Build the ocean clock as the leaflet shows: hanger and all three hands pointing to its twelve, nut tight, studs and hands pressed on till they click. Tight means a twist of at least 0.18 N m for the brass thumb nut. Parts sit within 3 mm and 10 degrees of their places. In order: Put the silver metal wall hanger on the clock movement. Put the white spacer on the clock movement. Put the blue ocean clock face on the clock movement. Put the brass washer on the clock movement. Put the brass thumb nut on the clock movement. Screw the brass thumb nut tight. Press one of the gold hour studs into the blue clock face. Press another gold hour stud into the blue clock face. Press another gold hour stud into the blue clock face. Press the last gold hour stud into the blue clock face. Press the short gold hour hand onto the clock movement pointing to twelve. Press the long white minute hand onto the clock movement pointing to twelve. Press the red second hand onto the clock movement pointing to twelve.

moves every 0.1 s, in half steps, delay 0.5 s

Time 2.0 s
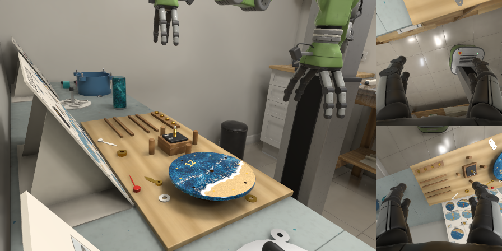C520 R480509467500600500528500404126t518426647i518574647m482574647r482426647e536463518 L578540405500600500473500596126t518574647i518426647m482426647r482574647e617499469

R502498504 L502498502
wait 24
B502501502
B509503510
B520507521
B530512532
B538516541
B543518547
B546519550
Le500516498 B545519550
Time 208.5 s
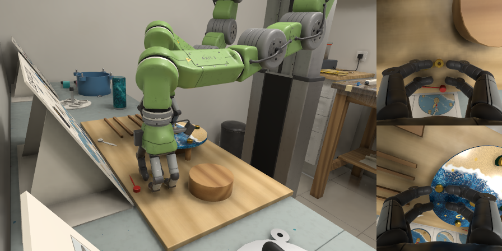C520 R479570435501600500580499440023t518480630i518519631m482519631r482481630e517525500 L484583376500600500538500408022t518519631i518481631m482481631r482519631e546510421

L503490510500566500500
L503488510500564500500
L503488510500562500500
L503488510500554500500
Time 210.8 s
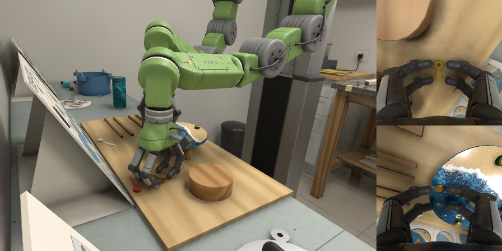C520 R479570435501600500580499440023t518480630i518519631m482519631r482481630e517525500 L485584380500600500436500423022t518519631i518481631m482481631r482519631e548515424

Lt500496500i500505500m500505500r500495500
Li500505500m500505500r500495500
Lt500497500i500505500m500505500r500495500
Lt500502500i500499500m500505500r500495500
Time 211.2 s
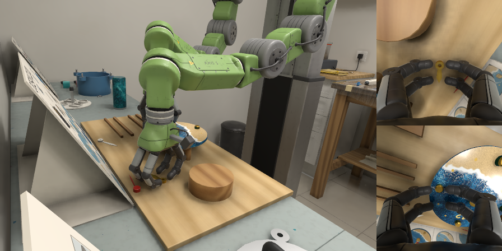C520 R479570435501600500580499440023t518480630i518519631m482519631r482481630e517525500 L485584380500600500436500423018t518516631i518483631m482483631r482517631e548515424

Lt500501500i500501500m500501500r500499500
Lt500498498i500504497m500504497r500496497
Lt500495497i500508496m500507496r500493496
Lt500494497i500509495m500509495r500491495
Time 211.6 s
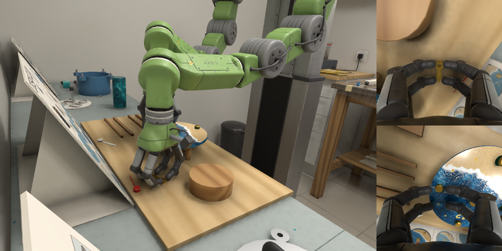C520 R479570435501600500580499440023t518480630i518519631m482519631r482481630e517525500 L485584380500600500436500423011t518513631i518487631m482489631r482511631e548515424

hold
hold
R500478508500502500500 L502494502
R495458516500504500500 L502490502
R484446535500510500500 L500482502
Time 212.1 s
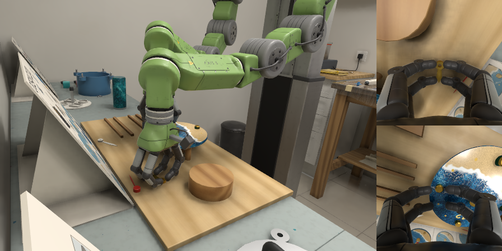C520 R479570435501600500580499440023t518480630i518519631m482519631r482481630e517525500 L485584380500600500436500423010t518514630i518487631m482489631r482511631e548515424

R473444557500518500500 L502476504498498500500
R466452572500522502500 L501462510498490500500
R462464580500524502500 L503448522500480500500
R457480584502524500500 L502436536500458500500
R457492586502522500500 L503434550502438500500
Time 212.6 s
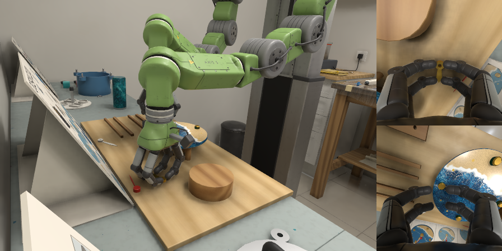C520 R477561440501600500576499435023t518480630i518519631m482519631r482481630e516522502 L485582380500600500436500423010t518514631i518488631m482489631r482511631e548514424

R462500578502520500500 L505440562502428500500
R466500568502518500500 L504450570502426498500
R475500553502514500500 L506468578502426498500
R484500535 L507486585502426498500
